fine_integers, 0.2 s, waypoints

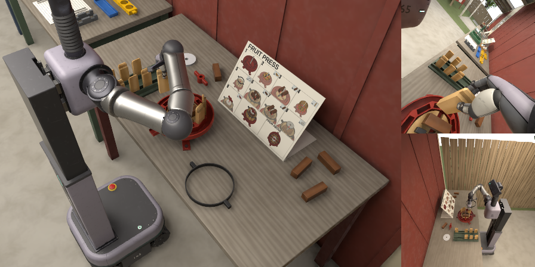R 323 -79 271, 1 1 -100, 21 98 1, 11, tips 13 27 104, 21 50 106, 5 51 105, -8 36 47. Base. Camera -222 -1059 1245, 38 52 -77, 81 -59 0
32275,-7928,27140,3263,31202,99,1083,1267,2736,10448,2062,5039,10567,547,5119,10502,-831,3589,4716,0,0,0

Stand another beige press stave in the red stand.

33452,-18116,22578,4320,31156,34,0,1473,4511,9802,1871,4072,10204,493,4351,10157,-826,3515,4790,-25,94,7
